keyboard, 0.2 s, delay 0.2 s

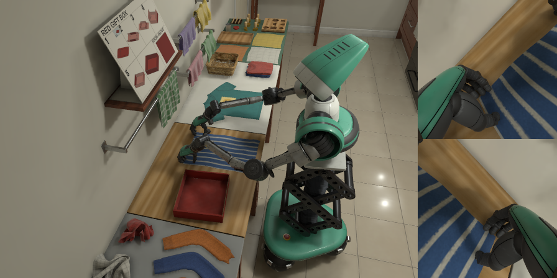R -129 1288 1430, 1 100 1, -100 0 9, 40, tips 15 19 124, 21 74 125, 4 74 125, -13 75 122, -28 77 109. L -182 1287 1215, 0 100 -1, 91 0 -42, 41, tips 15 -19 125, 20 -75 125, 4 -75 125, -12 -75 122, -27 -77 109. Base. Camera 1303, -4 68 73, 100 6 0

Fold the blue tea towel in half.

R> f1 x6 thumb 0 4 0 index 0 -4 0 middle 0 -4 0 ring 0 -5 0 little 0 -4 0 L> x7 thumb 0 -5 -1 index 0 3 0 middle 0 5 0 ring 0 5 -1 little 0 4 0
